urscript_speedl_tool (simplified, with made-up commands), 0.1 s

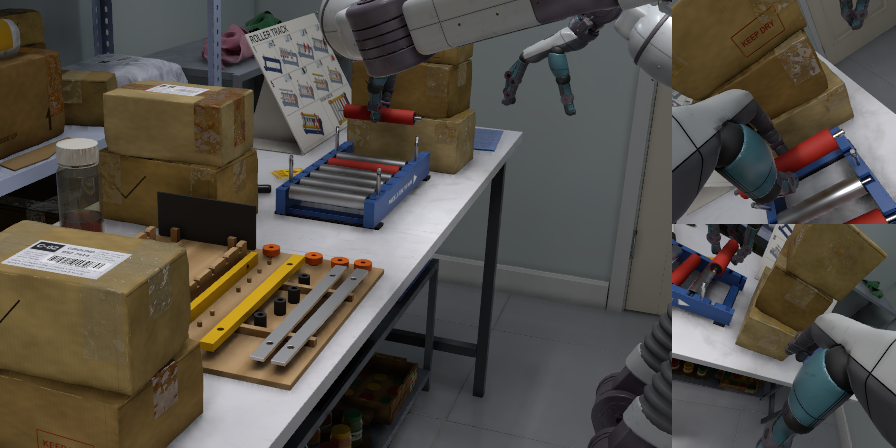R 447 450 2033, 0 100 0, -80 0 60, 119, tips 21 -14 152, 30 130 154, 6 130 155. L 105 469 1991, 0 100 -1, -35 -1 -94, 13, tips 22 -34 153, 23 -79 155, 9 -56 78. Base. Camera 617, 1 34 94, 100 -3 0

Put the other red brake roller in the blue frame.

right: speedl(in_tool([0.000, 0.000, 0.000, 0.00, 0.00, 0.00]), a=5)
right: rq_move(0)
right: set_thumb([0.000, 0.000, 0.000])
right: set_index([0.000, 0.000, 0.000])
right: set_middle([0.000, 0.000, 0.000])
left: speedl(in_tool([0.006, -0.028, 0.050, 0.00, 0.00, 0.00]), a=5)
left: rq_move(255)
left: set_thumb([0.000, 0.000, 0.000])
left: set_index([0.000, 0.000, 0.000])
left: set_middle([0.000, 0.000, 0.000])
set_base([0.000, 0.000, 0.00])
